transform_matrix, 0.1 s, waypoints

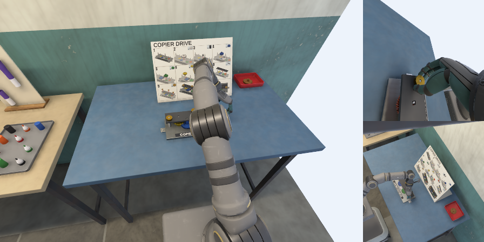R 515 -119 75, 0 0 -100, -60 -80 0, 23, tips 13 21 105, 20 57 106, 5 55 105. Base. Head -9 47. Camera 19 146 573, 68 -11 -73, -16 -99 0
matrix: 0.801 -0.598 0.000 0.515 -0.598 -0.801 0.003 -0.119 -0.002 -0.002 -1.000 0.075; gripper: 0.023; thumb: 0.013 0.021 0.105; index: 0.020 0.057 0.106; middle: 0.005 0.055 0.105
base: 0.000 0.000 0.000
head: -0.161 0.814

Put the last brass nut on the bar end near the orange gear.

matrix: 0.991 -0.135 -0.002 0.515 -0.135 -0.991 0.002 -0.119 -0.002 -0.002 -1.000 0.076; gripper: 0.027; thumb: 0.013 0.019 0.105; index: 0.020 0.059 0.106; middle: 0.005 0.058 0.105
base: -0.001 0.000 0.000
head: -0.164 0.812
